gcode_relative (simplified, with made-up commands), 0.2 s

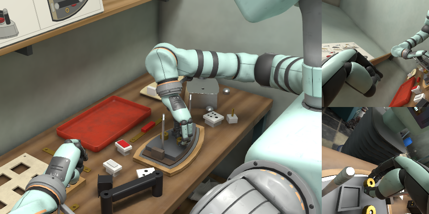R 433 -188 49, 0 0 -100, -85 52 0, 17, tips 13 22 104, 20 52 106, 6 52 105. L 450 131 166, 34 -78 -53, -20 49 -85, 0, tips 18 -37 67, 15 -39 104, 5 -37 62. Base. Camera -43 596 650, 49 -72 -49, -82 -58 3

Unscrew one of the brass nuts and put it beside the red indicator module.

T1 G91 G1 X-0.2 Y0.0 Z-0.7 A0.1 B0.0 C17.2 S0.0
T1 M100 (thumb) 1.1 11.4 -4.0
T1 M100 (index) -0.8 -5.5 -1.9
T1 M100 (middle) -1.0 -4.7 -2.0
T2 G91 G1 X-0.1 Y-0.3 Z0.1
